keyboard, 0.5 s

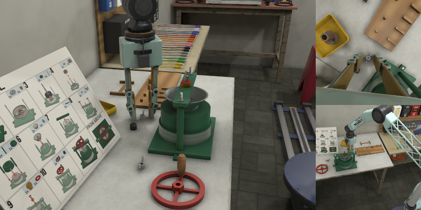R -53 492 992, 0 100 -1, 98 0 21, 45. Camera 517, 0 43 90, 100 1 0

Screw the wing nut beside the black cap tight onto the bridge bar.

> x40
